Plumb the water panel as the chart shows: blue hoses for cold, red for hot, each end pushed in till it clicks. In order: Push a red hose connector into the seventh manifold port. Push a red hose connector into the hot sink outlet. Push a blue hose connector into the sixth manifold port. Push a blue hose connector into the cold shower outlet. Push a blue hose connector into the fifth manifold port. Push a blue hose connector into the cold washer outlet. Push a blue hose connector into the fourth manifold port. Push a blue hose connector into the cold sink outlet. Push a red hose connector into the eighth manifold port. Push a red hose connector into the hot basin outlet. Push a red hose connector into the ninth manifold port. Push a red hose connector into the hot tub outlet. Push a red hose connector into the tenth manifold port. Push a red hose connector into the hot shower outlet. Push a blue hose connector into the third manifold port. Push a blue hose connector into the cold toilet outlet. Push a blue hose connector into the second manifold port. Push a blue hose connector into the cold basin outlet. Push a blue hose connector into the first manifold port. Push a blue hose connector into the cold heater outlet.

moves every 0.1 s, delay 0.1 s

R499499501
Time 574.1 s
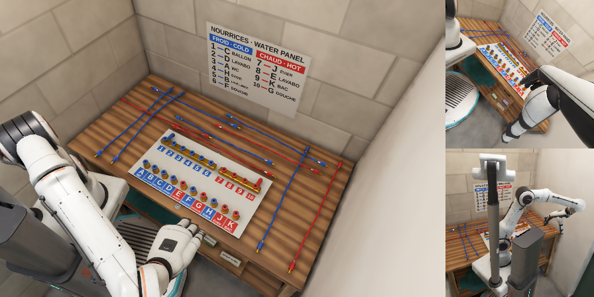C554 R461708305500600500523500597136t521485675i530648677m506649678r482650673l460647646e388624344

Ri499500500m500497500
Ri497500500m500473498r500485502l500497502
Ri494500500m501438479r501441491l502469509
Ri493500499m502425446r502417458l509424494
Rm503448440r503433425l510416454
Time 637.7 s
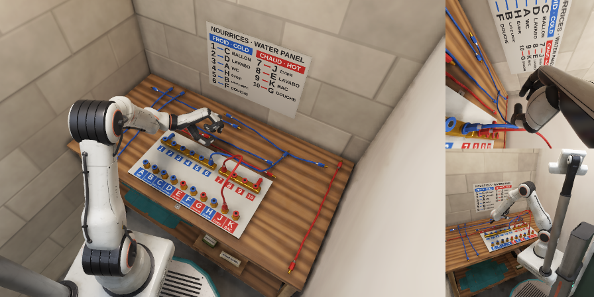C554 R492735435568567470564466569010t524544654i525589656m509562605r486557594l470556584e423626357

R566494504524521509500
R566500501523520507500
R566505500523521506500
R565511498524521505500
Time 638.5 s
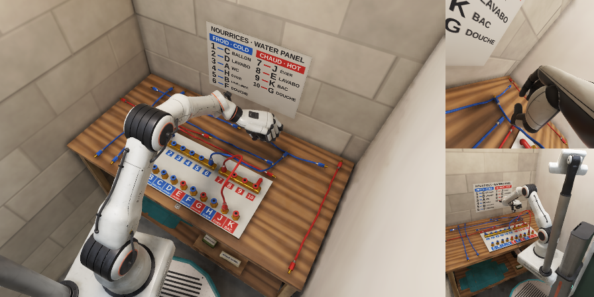C554 R545744439534594496593465485010t524544654i525589656m509562605r486557594l470555584e450638363

R532540489526523497500
R522543490524522496500
R514542492521519496500
R507534496515513496500
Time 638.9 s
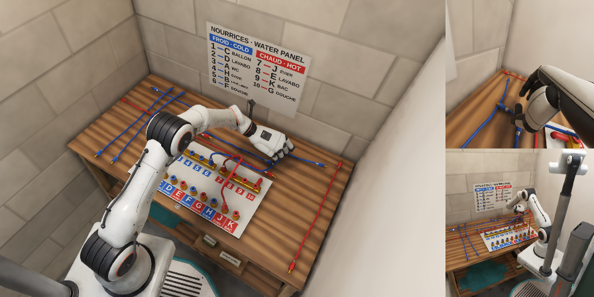C554 R558761436539590519580478444010t524544654i525589656m509562605r486557594l470555584e460649368

R505525498509509497500
R504515501504505499500
R503509502
hold
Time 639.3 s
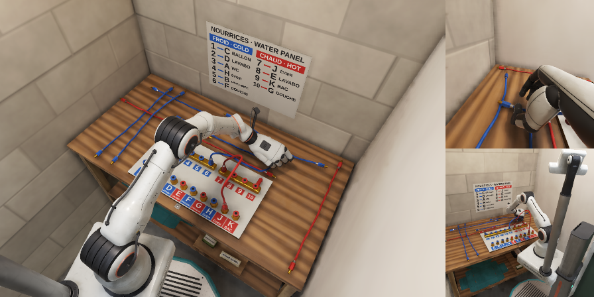C554 R561771437544587525572483432010t524544654i525589656m509562605r486557594l470555584e463658372

hold
hold
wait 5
R498499499
hold
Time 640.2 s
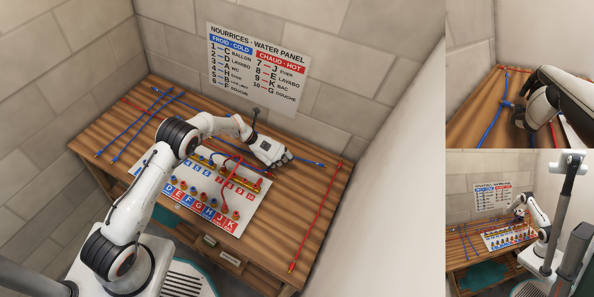C554 R561772437544587525572483433010t524544654i525589656m509562605r486557594l470555584e463659372

hold
R500498500
R501500501
R502502502501500499500
R505506504
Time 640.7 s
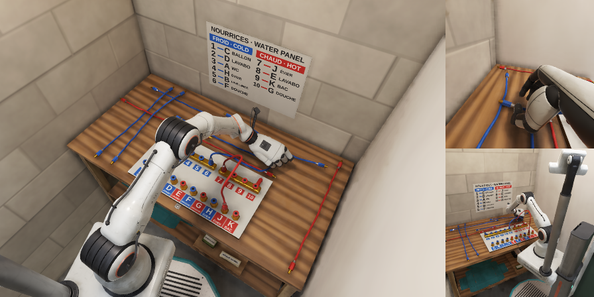C554 R561772438544587525572483433010t524544654i525589656m509562605r486557594l470555584e463659372

R507509507
R508511509
R507511507
R505509504
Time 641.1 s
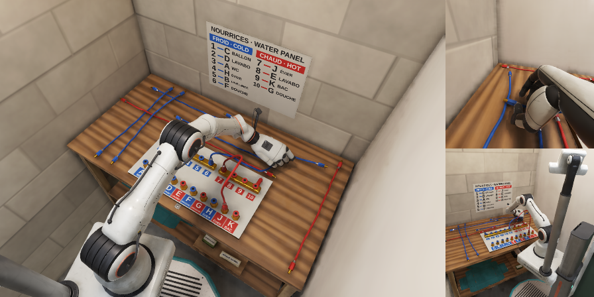C554 R564776441544586525572483432010t524544654i525589656m509562605r486557594l470555584e465665374

R502505502
R500502501
hold
hold
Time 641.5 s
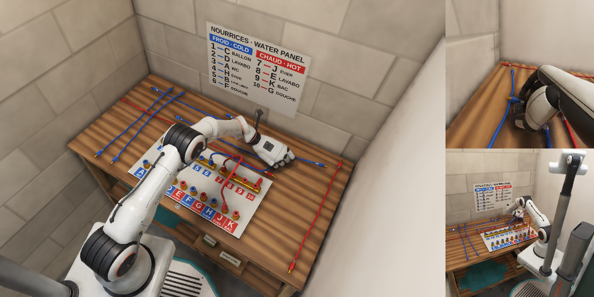C554 R566779442544586525572483432010t524544654i525589656m509562605r486557594l470555584e466670375

hold
R500500499t500505500i501495500
hold
R500500500i501495500
Rt500502500i500495500
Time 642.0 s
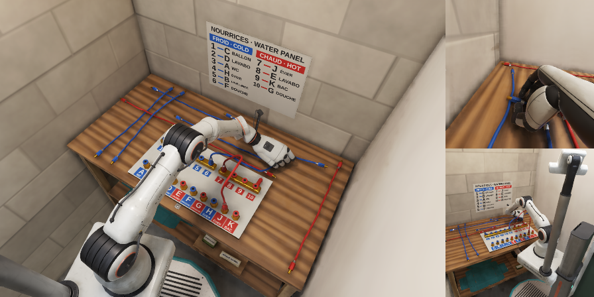C554 R566779442544586525572483432004t524548654i526585657m509562605r486557594l470555584e466670375

Rt500502500i500495500
Rt500503500i500495500
Rt501503498i501496498r500500499
Rt501512494i502488493m500500497r500500496l500501497
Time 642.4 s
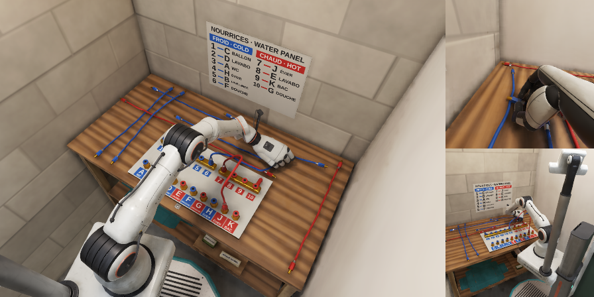C554 R566779443544586525572483432001t524550655i526581658m509562605r486557594l470555584e466670376

Rt502520489i504481488m500499495l501501496
Rt503523487i505479486r500500496
R499498499t503521489i504480488m500500495r500500496l501501496
R499495499t502517492i503484492m500500495r500500496
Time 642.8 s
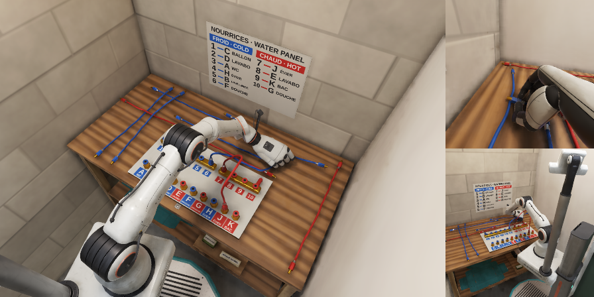C554 R566779443544586525572483432000t524549655i526581657m509561601r486557590l470556580e466670376

R499492500t501512494i502489494m500500496r500501496l500501497
R496486504499497499500m500500496r500501496l500501497
R492481511498493498500m500500496r500501496l500501497
R485476521498488497500t502514493i502488493m500500496r500501496l500501497
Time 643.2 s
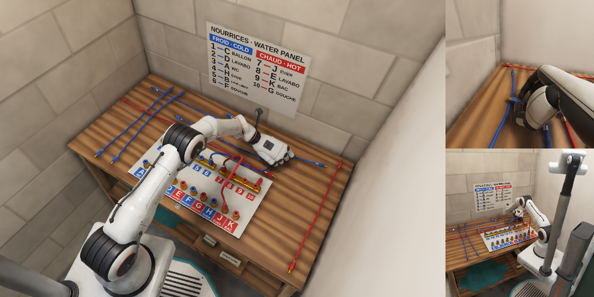C554 R565776443544586526573482434001t524549655i526581657m510562595r486558585l470558576e465668375

R478475529497483496500t502516492i503486492m500501496r499501497l500501497
R470473538496477495500t502514493i503488493r499501497l500501498
R465474540495473495500t502516492i503486492m500502498r499502498
R459474541494470494500t502518491i502484491
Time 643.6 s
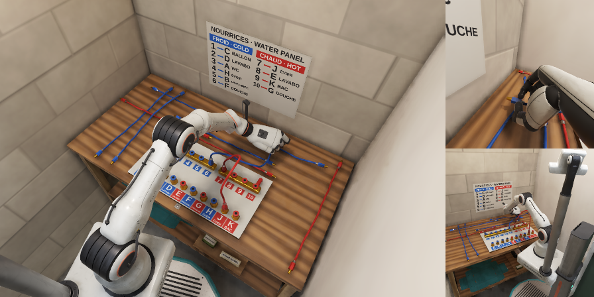C554 R556766456542585532586475455001t524549655i527581657m510563590r486559580l469559572e460659374

R457475538493470493500t503521489i503482489r500502499
R455476535492469493500t503523488i504480488
R452476532491468492500t504525486i505478486
R451478525489468491500
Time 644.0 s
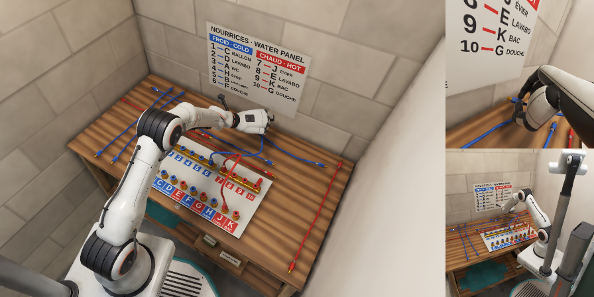C554 R537755474534585539593462501002t524549656i526581657m510564589r486561579l469559572e452648372

R450480520488469490500
R450482515488469489500
R450484510488469487500
R451486504487470485500
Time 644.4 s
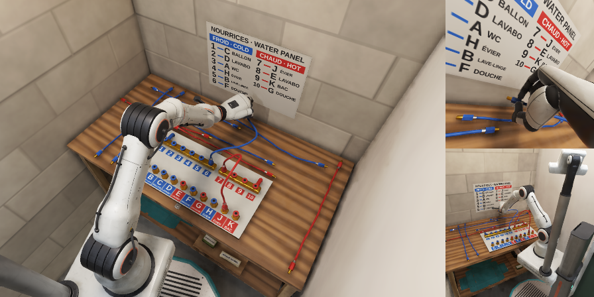C554 R515747483531587538574453549002t524549656i526580657m510564589r486561579l469559572e445639366

R453488499487472484500
R453490494488472483500
R456492489489472482500
R457494484489472481500
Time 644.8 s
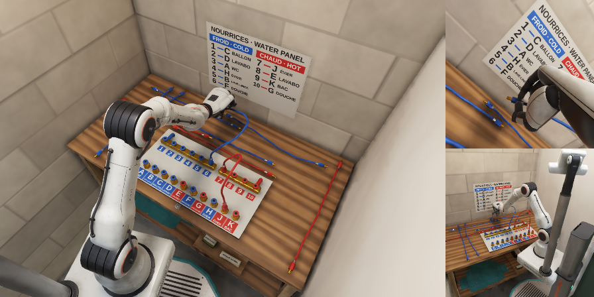C554 R494742483538585535532452582002t524549656i526580657m510564589r486561579l469559572e439630360

R460496481490473481500
R462498476491473480500
R465499472492473479500
R468500467494472479500
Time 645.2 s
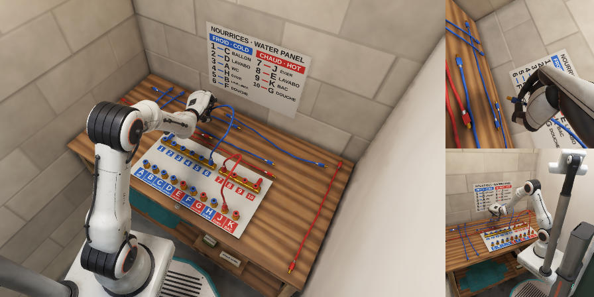C554 R477739475550576541482463591002t524549656i526580657m510564589r486561579l469559572e435623351

R471502462495472480500
R474504456496471481500
R477505452497471482500
R482506446499471485500
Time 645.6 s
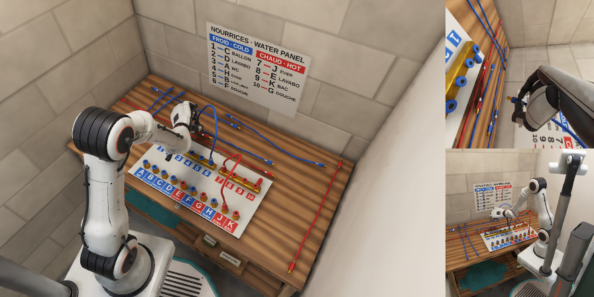C554 R464739459552562558436483575002t524549656i526580657m510564589r486561579l469559572e434618341

R485507441499472487500
R490509439500474490500
R495509439501476493500
R502509443501480497500
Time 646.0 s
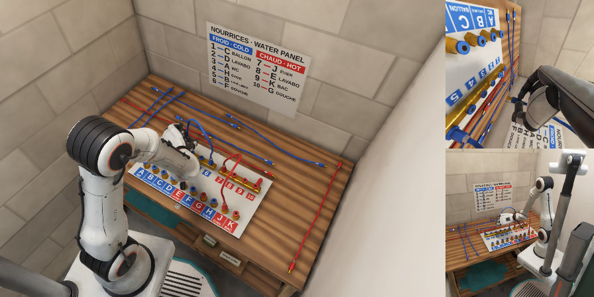C554 R456741435536551578409500542002t524549656i526580657m510564589r486561579l469559572e437614330

R505509445501483499500
R508510446501484500500
R511510448501486501500
R513511453501488502500
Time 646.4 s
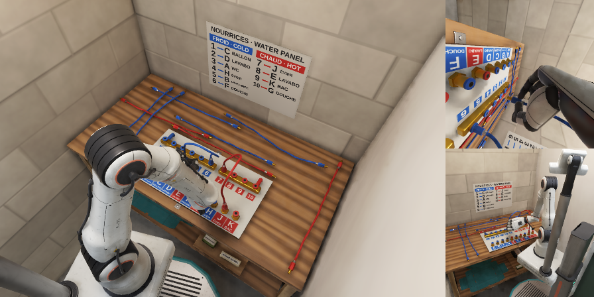C554 R457744411514546588401503514002t524549656i526580657m510564589r486561579l469559572e447616326

R513512462501490502500
R510513474500493501500
R507513485500495501500
R504510495
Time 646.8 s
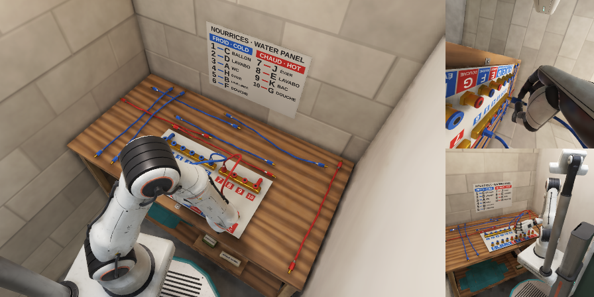C554 R461749394498543590400500498002t524549656i526580657m510564589r486561579l469559572e461621323

R502507501t504526484i505478487
hold
hold
R500499500
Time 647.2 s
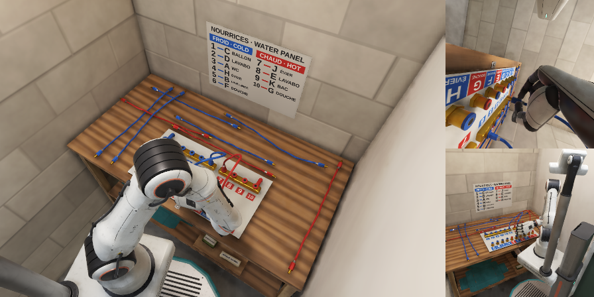C554 R462753393496543590400499496002t524549656i526580657m510564589r486561579l469559572e465624324

Rt503522487i504482490m500500499r500501499
Rt503518490i503486493m500501498r499502498l500501499
Rt502513492i501490495
Rt502514493i499489494r500500499
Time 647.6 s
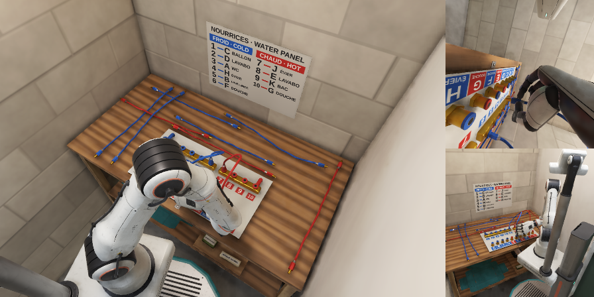C554 R462753393496544590400499496001t524550655i529580657m510564588r486562579l469560572e465623324

R500500500i501488493m500499501
Rt503515493r500500501l501499501
R500501499500500502500i503487493
R501502499500500504500
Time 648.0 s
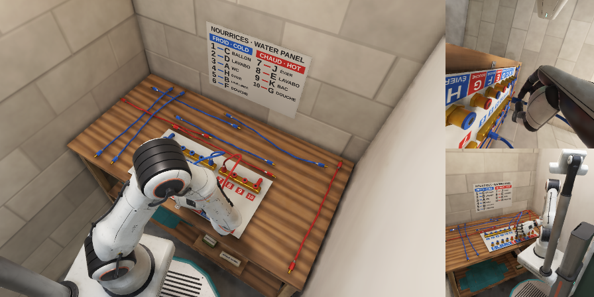C554 R462753393496544590400499496001t524550655i526581658m510564588r486561578l468560571e465623324

R502504499501500506500
R502507499501500509500
R502509499500500509500t502515492i501486492m500500501
R502509499500500507500t503515492
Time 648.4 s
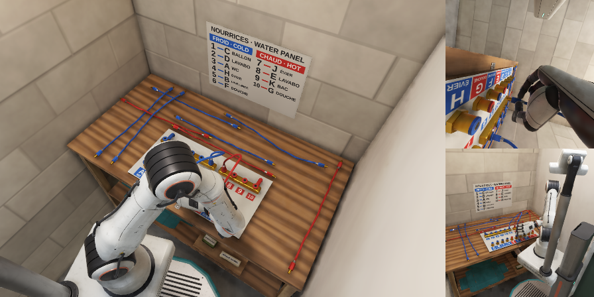C554 R463755393492543590401490496001t524550655i527581658m510564588r486562579l469560572e471628326

R500509499501500504500t503517491i503484491
R499508499
R499506499500500500500
R500504500
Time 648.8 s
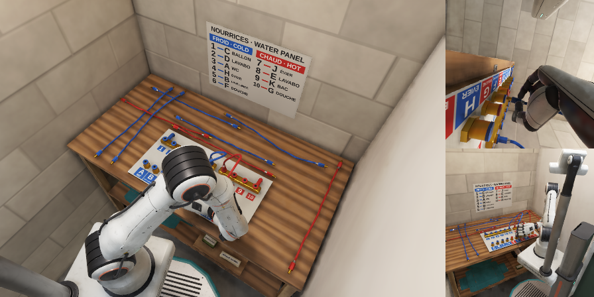C554 R463759393489542590402483496001t524550655i527581658m510564589r486562579l469560572e478634328

Rt504519490i503482489
Rt504521489i503480488
Rt505523488i501478486
Rt506522487i500477485
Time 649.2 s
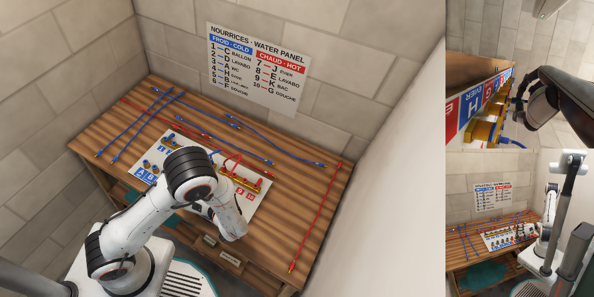C554 R463760392488542590402483495000t523552654i531581658m510564589r486562579l469560572e478634328

hold
hold
hold
hold
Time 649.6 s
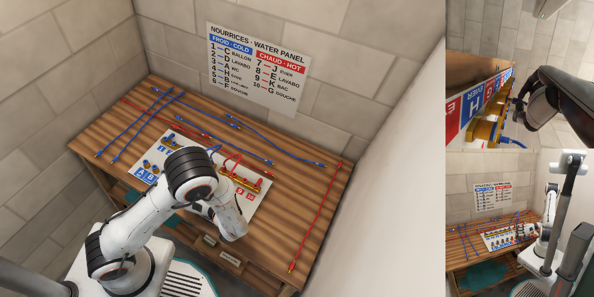C554 R463760393489542590402483496000t523551654i526581658m510564589r486562579l469560572e478634328

hold
R499501500
R499503500
hold
hold
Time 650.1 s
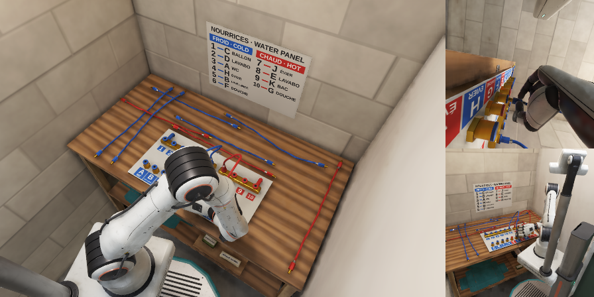C554 R463760393489542590402483496000t523551654i526581658m510564589r486562579l469560572e479635328

hold
hold
hold
hold
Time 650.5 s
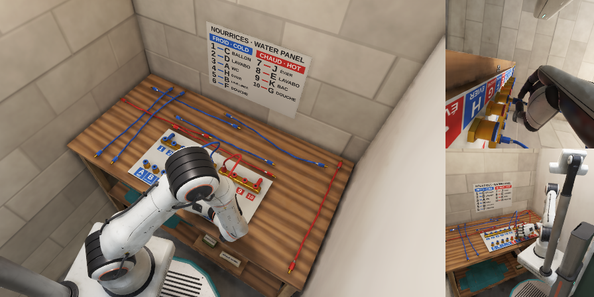C554 R463760393489542590402483496000t523551654i526581658m510564589r486562579l469560572e479635328

R499503499500500502500
R499507498500500504500
R500509499500500506500
R500510500500500508500
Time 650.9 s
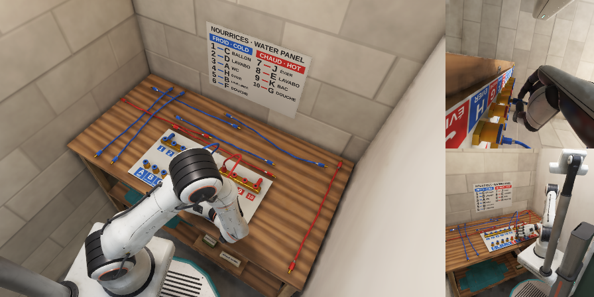C554 R463762392487541590402480495000t522551654i525581658m510564589r486562579l469560572e481637328

R499512500499501508500
R499513501499501506500t506522489
R499509501
R499506501500500499500
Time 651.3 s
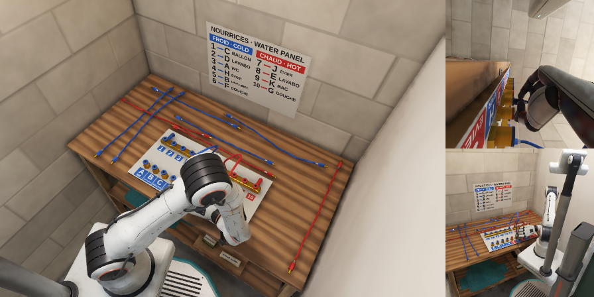C554 R463765392483541590405470495000t519554652i525583659m510564589r486562579l469560572e486643330

R498501501500500494500
R497496500500501491500
R498495500500501494500
hold
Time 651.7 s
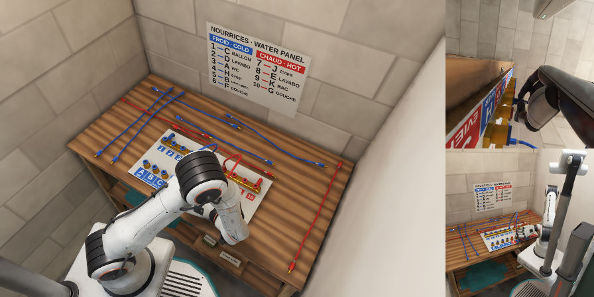C554 R463764392487542590402479496000t520553652i525582660m510564589r486562579l469560572e483640329

hold
hold
hold
hold
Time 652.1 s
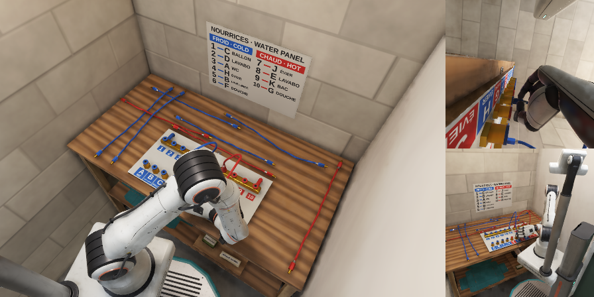C554 R463764392487542590402479496000t521553653i525582660m510564589r486562579l469560572e482639329

hold
R499499500t505518492i505479486
R499500500t502508497i502491495
R499500499t500499500i500501500
hold
R499498497t500498500i500502500
R499496494t500497500i499503500
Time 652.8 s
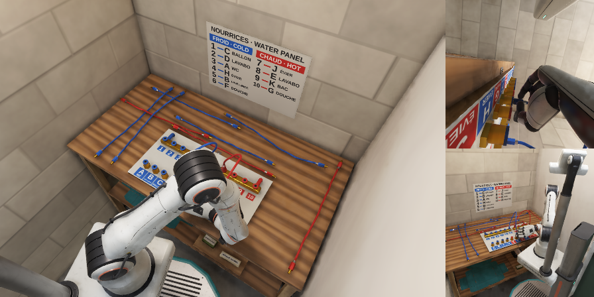C554 R463764392487542590402479496000t521552653i525583659m510564589r486562579l469560572e483639329

R498491491t501493501i499507499m500499505r500499502l500499502
R497485488499500500500t502493501i499506498m500498510r500497509l501497508
R493479487496499501500t502496501i500503498m500497511r500498506l501498505
R488474488494498502500t502499501m499500509r500496506l501498508
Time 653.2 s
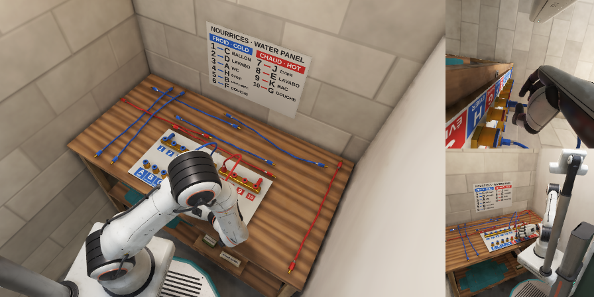C554 R462759387487543589402479496009t523545654i524589658m510562597r486559585l469557577e480635326

R483470492493498502500i500499499m499500506r500497505l501499506
R478467495491497501500r500498505l501499505
R475466499490495500500m500500502
R474467502490494499500r500501502
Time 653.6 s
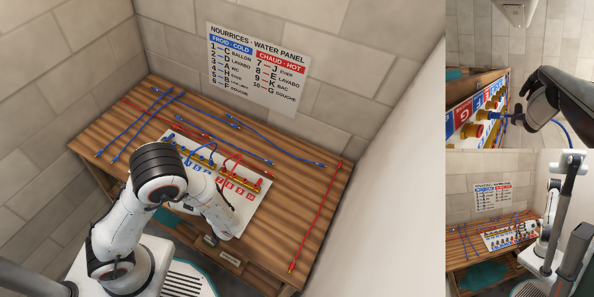C554 R454746384484554582403477496009t524545655i525589657m509561604r486556591l470556584e464622321

R474469506489493498500m500501501r500501502
R473468511488491498500r500501502
R473471516488489498500
R473474521487489499500m500500501
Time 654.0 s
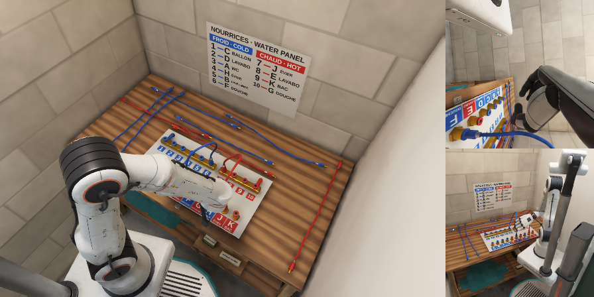C554 R442733386478570568403480489009t524545655i525589657m509562605r486557593l470556584e438611315

R475479526486490500500
R477484529485491500500l500500501
R480489530485493500500
R483493528487495501500
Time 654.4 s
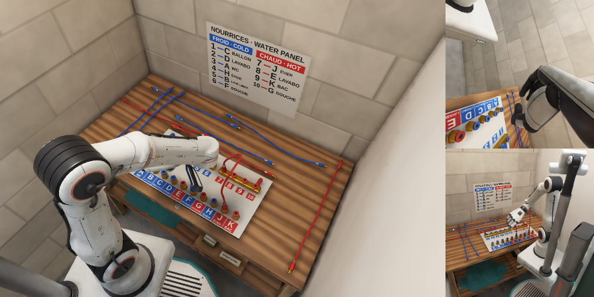C554 R431726396473584546404480481009t524545655i525589657m509561605r486557594l469556585e429610315

R488496522490497501500
R493499515494498501500l501500500
R497500507497499501500
hold
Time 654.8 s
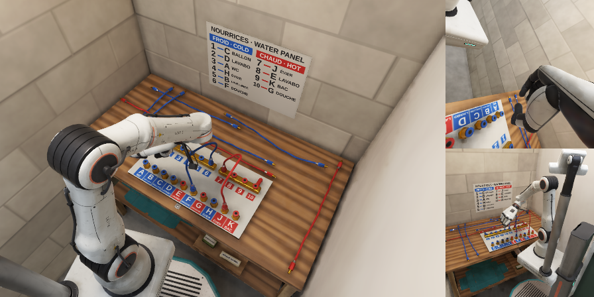C554 R426725403472590532405477480009t524545655i525589657m509561605r486557594l470556585e432611323

hold
hold
hold
R500500500
hold
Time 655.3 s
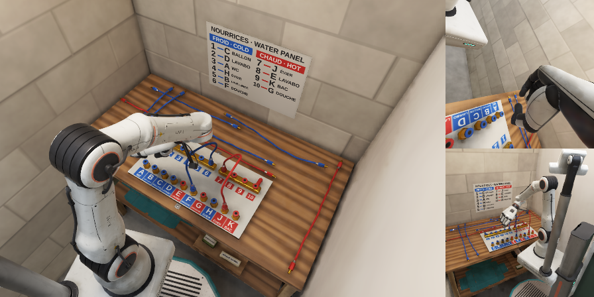C554 R426725403471590532405477480009t524545655i525589657m509561605r486557594l470556585e432612324

R500500500
hold
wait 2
B499507500
B497518500
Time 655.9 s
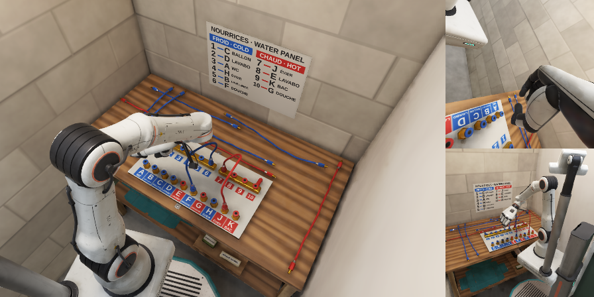C554 R426725404471590532405477480009t524545655i525589657m509561605r486557594l470556585e432612324

B496531500
B494542500
B493550500
B492557500
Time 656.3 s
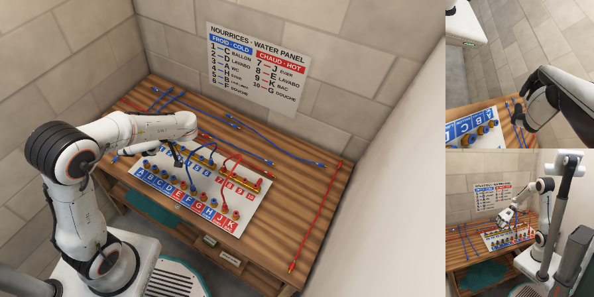C554 R411725405471590532405476480009t524545655i525589657m509561605r486557594l470556585e420612325

B492561500
B491561500
B492559500
B492555500
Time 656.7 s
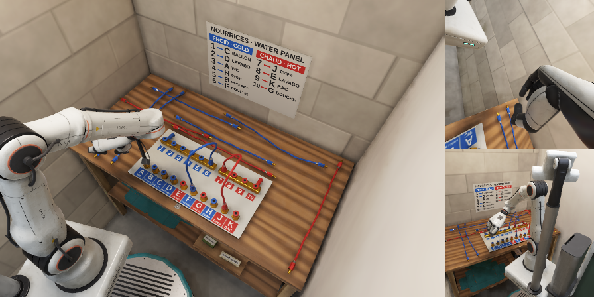C554 R384725408471590532405477480009t524545655i525589657m509561605r486557594l470556585e394612328

B493547501
B494538501
B497526500
B499513500
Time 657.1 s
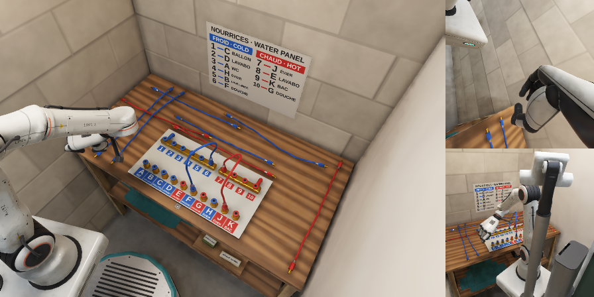C554 R364725409471590532405477479009t524545655i525589657m509561605r486557594l470556585e372612330

hold
hold
hold
hold
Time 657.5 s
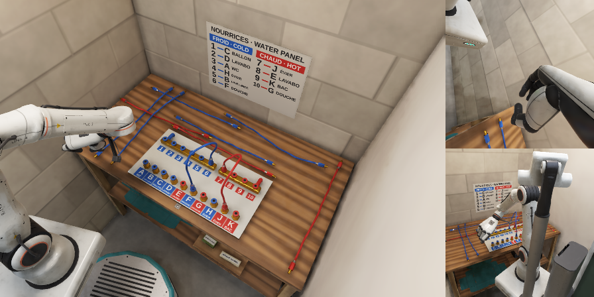C554 R363725410471590532405477479009t524545655i525589657m509561605r486557594l470556585e369612330

R498501504497501500500
R497502511494501499500
R495505520490502499500
R494510527486503498500
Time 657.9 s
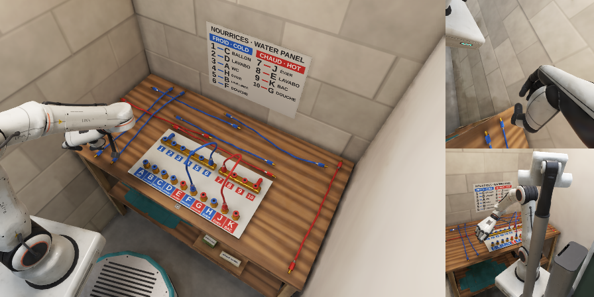C554 R362726413472592526404476482009t524545655i525589657m509561605r486557594l470556585e370612333

R495516533482505498500
R497520536480507497500
R501525536480509497500
R504529535481510496500
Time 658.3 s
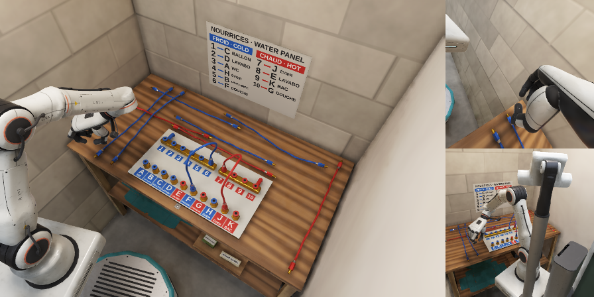C554 R360734426477597500403477497009t524545655i525589657m509561605r486557594l470556585e374620350

R509533531482511496500
R512536529483513495500
R516540526484514495500
R518540522485514495500
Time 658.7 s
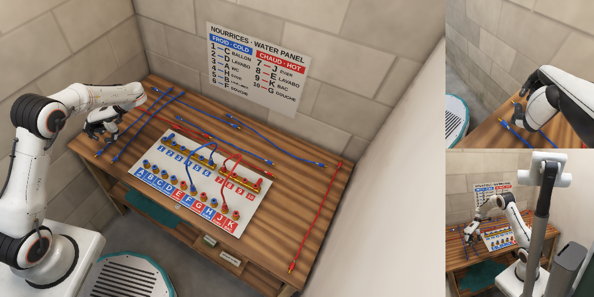C554 R364750439481595474403486519009t524545655i525589657m509561605r486557594l470556585e379636371

R519540516487513496500
R516538511490511496500
R511531504493509496500
R506522499497506497500
